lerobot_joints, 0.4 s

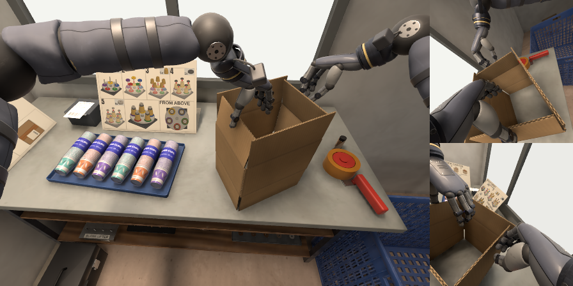R joints 75 42 -47 71 98 -81 -13, 628 -223 1082, -16 30 -94, 73 67 9, 8, tips 16 34 124, 21 56 125, 4 58 126, -13 61 121, -28 60 109. L joints 107 20 -96 93 92 -55 23, 536 -61 1077, 0 0 -100, -59 81 0, 92, tips 15 8 124, 21 -100 125, 4 -99 125, -13 -100 121, -28 -99 105. Torso joints 678. Base. Head 4 46. Camera 130 5 1391, 70 4 -72, 6 -100 0
{"right_j1.pos": 74.8, "right_j2.pos": 42.4, "right_j3.pos": -47.5, "right_j4.pos": 70.9, "right_j5.pos": 97.9, "right_j6.pos": -80.8, "right_j7.pos": -13.1, "right_grip.pos": 8, "right_thumb_x.pos": 15.5, "right_thumb_y.pos": 34.0, "right_thumb_z.pos": 124.5, "right_index_x.pos": 21.0, "right_index_y.pos": 56.0, "right_index_z.pos": 125.0, "right_middle_x.pos": 4.1, "right_middle_y.pos": 58.3, "right_middle_z.pos": 125.5, "right_ring_x.pos": -12.7, "right_ring_y.pos": 60.7, "right_ring_z.pos": 121.4, "right_little_x.pos": -27.7, "right_little_y.pos": 60.3, "right_little_z.pos": 109.0, "left_j1.pos": 107.0, "left_j2.pos": 20.5, "left_j3.pos": -95.6, "left_j4.pos": 93.4, "left_j5.pos": 92.3, "left_j6.pos": -54.6, "left_j7.pos": 22.8, "left_grip.pos": 96, "left_thumb_x.pos": 14.9, "left_thumb_y.pos": 8.2, "left_thumb_z.pos": 123.7, "left_index_x.pos": 21.4, "left_index_y.pos": -99.5, "left_index_z.pos": 125.3, "left_middle_x.pos": 3.6, "left_middle_y.pos": -99.0, "left_middle_z.pos": 124.9, "left_ring_x.pos": -12.8, "left_ring_y.pos": -100.2, "left_ring_z.pos": 121.3, "left_little_x.pos": -27.7, "left_little_y.pos": -99.3, "left_little_z.pos": 105.0, "t1.pos": 678.3, "forward.pos": 0.0, "left.pos": 0.0, "turn_left.pos": 0.0, "pan.pos": 3.5, "tilt.pos": 45.8}

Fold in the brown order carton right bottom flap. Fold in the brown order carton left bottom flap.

{"right_j1.pos": 69.8, "right_j2.pos": 44.8, "right_j3.pos": -47.8, "right_j4.pos": 81.5, "right_j5.pos": 96.7, "right_j6.pos": -76.2, "right_j7.pos": -7.0, "right_grip.pos": 0, "right_thumb_x.pos": 14.9, "right_thumb_y.pos": 41.5, "right_thumb_z.pos": 124.5, "right_index_x.pos": 20.9, "right_index_y.pos": 50.9, "right_index_z.pos": 125.9, "right_middle_x.pos": 4.1, "right_middle_y.pos": 50.7, "right_middle_z.pos": 125.6, "right_ring_x.pos": -12.7, "right_ring_y.pos": 52.3, "right_ring_z.pos": 121.4, "right_little_x.pos": -27.7, "right_little_y.pos": 53.7, "right_little_z.pos": 109.0, "left_j1.pos": 105.0, "left_j2.pos": 14.8, "left_j3.pos": -95.4, "left_j4.pos": 85.9, "left_j5.pos": 92.3, "left_j6.pos": -54.3, "left_j7.pos": 20.7, "left_grip.pos": 85, "left_thumb_x.pos": 15.1, "left_thumb_y.pos": 3.5, "left_thumb_z.pos": 124.8, "left_index_x.pos": 21.4, "left_index_y.pos": -99.5, "left_index_z.pos": 125.3, "left_middle_x.pos": 3.7, "left_middle_y.pos": -98.4, "left_middle_z.pos": 124.8, "left_ring_x.pos": -12.7, "left_ring_y.pos": -100.1, "left_ring_z.pos": 121.1, "left_little_x.pos": -27.7, "left_little_y.pos": -99.8, "left_little_z.pos": 104.7, "t1.pos": 678.1, "forward.pos": 0.0, "left.pos": 0.0, "turn_left.pos": 0.0, "pan.pos": 3.5, "tilt.pos": 45.8}
